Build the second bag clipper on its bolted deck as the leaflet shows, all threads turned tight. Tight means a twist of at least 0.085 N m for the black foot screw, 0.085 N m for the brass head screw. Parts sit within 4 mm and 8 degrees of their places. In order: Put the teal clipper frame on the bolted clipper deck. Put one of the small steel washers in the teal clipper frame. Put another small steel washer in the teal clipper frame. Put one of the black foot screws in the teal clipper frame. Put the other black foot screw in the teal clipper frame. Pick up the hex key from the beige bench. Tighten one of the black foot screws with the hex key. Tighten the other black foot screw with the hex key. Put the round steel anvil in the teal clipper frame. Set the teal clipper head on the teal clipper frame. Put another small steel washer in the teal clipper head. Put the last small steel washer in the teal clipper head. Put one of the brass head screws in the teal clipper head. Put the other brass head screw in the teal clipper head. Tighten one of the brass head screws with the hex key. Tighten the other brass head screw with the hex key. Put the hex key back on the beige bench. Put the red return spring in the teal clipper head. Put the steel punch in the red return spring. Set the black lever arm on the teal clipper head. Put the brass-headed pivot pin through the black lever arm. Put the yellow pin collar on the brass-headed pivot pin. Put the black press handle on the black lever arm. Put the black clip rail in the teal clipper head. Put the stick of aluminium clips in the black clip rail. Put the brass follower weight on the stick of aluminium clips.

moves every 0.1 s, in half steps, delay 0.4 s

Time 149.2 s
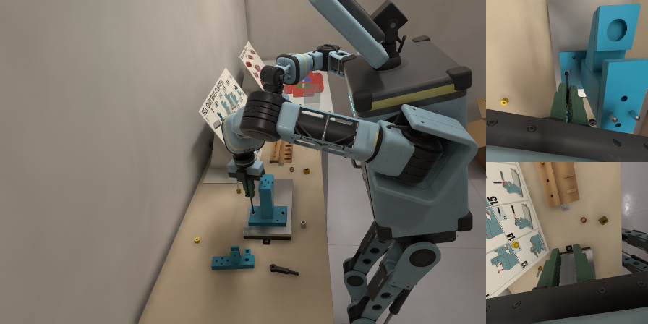C531 R519658578500600500599500484021e581607624 L488680495503600500591497458005e505581435

L502504501504588498500e494516488
L502504501504604498500
L502504501506606499500
L501504498507606498500
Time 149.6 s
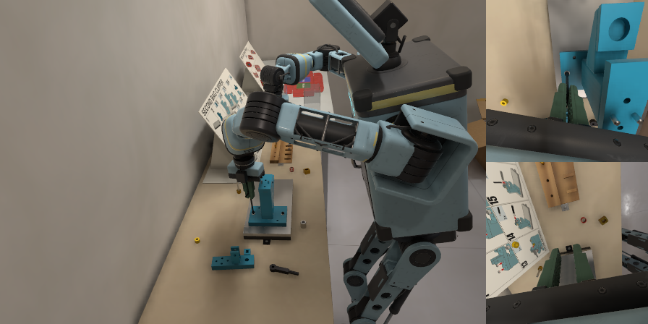C531 R519658578500600500599500484021e581607624 L488680495503600500591497458005e505582435

L501504498507606498500
L502504501504606498500
L502504501504606498500
L502504501506606499500e494518488
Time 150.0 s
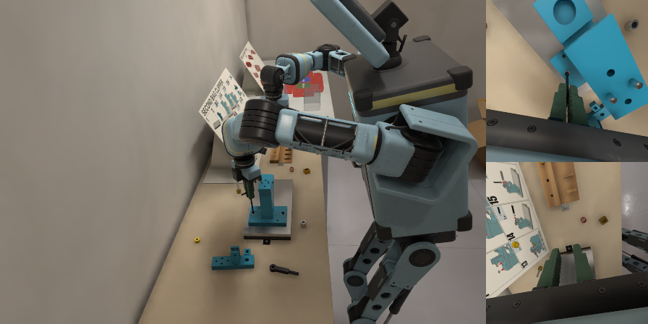C531 R519658578500600500599500484021e581607624 L488680495502600500543499410005e503585432

L501504498507606498500
L501504498507606498500
L500504500504606498500
L502504501504606498500e496516495
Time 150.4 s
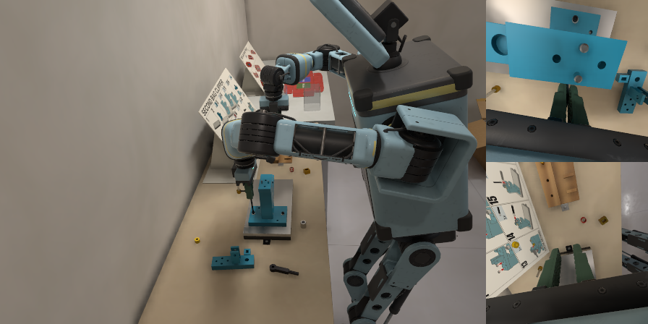C531 R519658578500600500599500484021e581607624 L488680495502600501476501403005e502590429

L501504498506606499500
L501504498506606499500
L500504500504606498500
L500504500504606498500e500514497
